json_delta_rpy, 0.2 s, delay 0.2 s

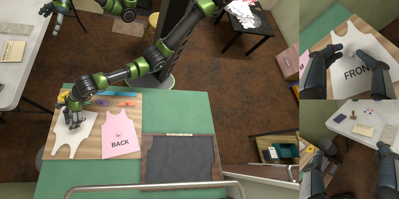R 569 -310 212, 78 -14 -62, -17 -98 0, 126, tips 0 -75 146, 12 74 147, -12 74 147. L 795 121 54, 65 39 -65, 17 -91 -37, 31, tips 0 25 145, 12 -23 147, -12 -23 147. Base. Camera 695 418 766, -37 -17 -91, -71 69 15

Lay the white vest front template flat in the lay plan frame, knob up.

{"left": {"position": {"x": 0.1, "y": -0.3, "z": -4.9}, "grip": 0.16, "thumb": {"thumb_x": 0.0, "thumb_y": -1.0, "thumb_z": 0.0}, "index": {"index_x": 0.0, "index_y": 1.3, "index_z": -0.1}, "middle": {"middle_x": 0.0, "middle_y": 1.3, "middle_z": -0.1}}}
